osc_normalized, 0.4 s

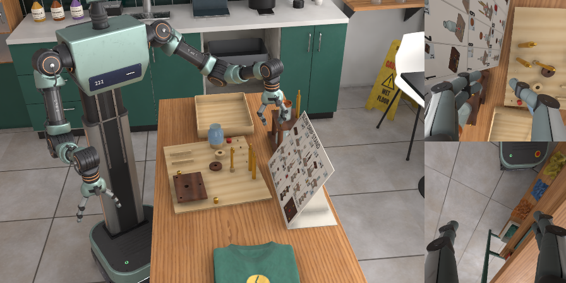R 457 -274 116, 0 0 -100, 0 100 0, 126, tips 0 -75 146, 12 74 147, -12 74 147. L 522 500 244, 5 2 -100, -40 -91 -4, 48, tips 0 33 146, 12 -32 146, -12 -32 147. Base. Camera 1753 -603 1230, -70 45 -55, 56 82 -4

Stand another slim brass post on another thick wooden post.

[0.000, -0.002, -0.001, 0.000, 0.000, 0.000, -1.00, 0.000, 0.000, 0.000, 0.000, 0.000, 0.000, 0.000, 0.000, 0.000, 0.132, -0.475, -0.238, -0.014, 0.000, 0.050, 0.24, 0.000, 0.000, 0.000, 0.000, 0.000, 0.000, 0.000, 0.000, 0.000, 0.000, 0.000, 0.000]
